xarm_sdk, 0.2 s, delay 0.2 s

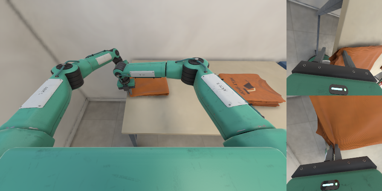R 571 98 23, 0 -14 -99, 2 -99 14, 5. L 803 134 7, 0 -43 -90, 1 -90 43, 58. Base. Head 0 53. Camera 131 1 577, 60 0 -80, 0 -100 0
right.set_servo_cartesian([571.2, 98.2, 23.4, 172.1, 0.3, 0.9])
right.set_gripper_position(39)
left.set_servo_cartesian([802.8, 134.2, 6.7, 154.3, -0.1, 0.4])
left.set_gripper_position(451)
base.move(0.0, 0.0, 0.0)
head.move(0.0, 52.7)

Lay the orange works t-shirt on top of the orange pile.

right.set_servo_cartesian([575.8, 112.7, 22.4, 170.6, 0.4, 0.9])
right.set_gripper_position(32)
left.set_servo_cartesian([807.8, 144.7, 2.1, 148.6, -0.3, 0.4])
left.set_gripper_position(448)
base.move(0.0, 0.2, 0.0)
head.move(0.0, 52.6)
